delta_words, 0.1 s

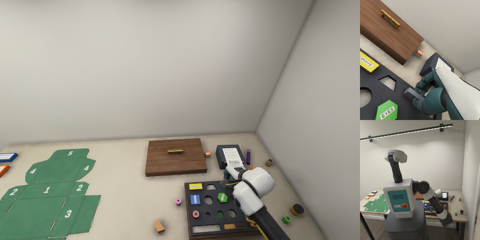R 220 639 336, 0 100 -1, -10 1 99, 6, tips 15 36 125, 24 58 126, 6 57 126, -10 43 56, -22 42 51. Base. Camera 706, 0 63 77, 100 0 0

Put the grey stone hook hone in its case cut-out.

R away 2 tipaway 0 close 6t502514495i499494498m500493497r500500500l500500500 B500500500
